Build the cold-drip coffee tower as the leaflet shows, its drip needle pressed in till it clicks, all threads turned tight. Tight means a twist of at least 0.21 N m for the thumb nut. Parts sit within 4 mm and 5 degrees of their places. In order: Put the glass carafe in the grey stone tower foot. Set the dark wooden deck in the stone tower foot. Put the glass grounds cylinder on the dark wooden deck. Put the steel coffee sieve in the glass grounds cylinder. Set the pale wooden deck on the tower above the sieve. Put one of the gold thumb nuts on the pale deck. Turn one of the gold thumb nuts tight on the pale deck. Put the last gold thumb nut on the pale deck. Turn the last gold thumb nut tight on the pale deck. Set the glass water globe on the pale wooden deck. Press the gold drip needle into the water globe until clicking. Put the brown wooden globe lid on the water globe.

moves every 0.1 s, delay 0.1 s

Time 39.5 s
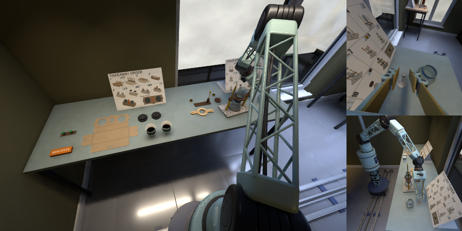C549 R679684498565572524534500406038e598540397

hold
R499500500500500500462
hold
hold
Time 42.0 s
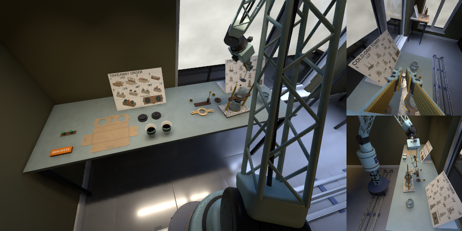C549 R633624473563571532544502410012e568483365

R489493453498500501500
R496502457
R500511472
R501515486
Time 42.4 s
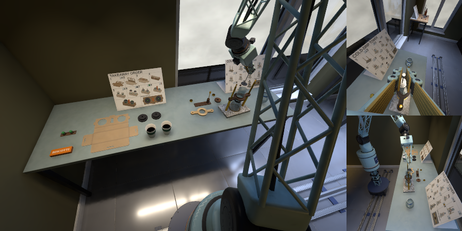C549 R628621455562572532545501411012e565471352

R500513495
R500507499
R500501499500500500500
hold
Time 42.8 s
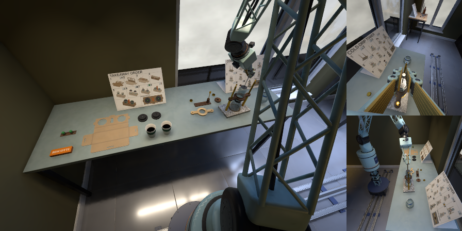C549 R629625453562572530544500410012e565473354

hold
hold
R500506500
R500512500
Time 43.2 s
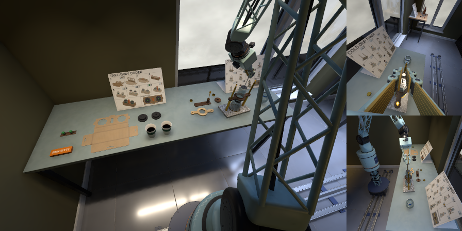C549 R629625453562572531544500410012e565472353

R500521500
R499526500
R500529500
R500530500
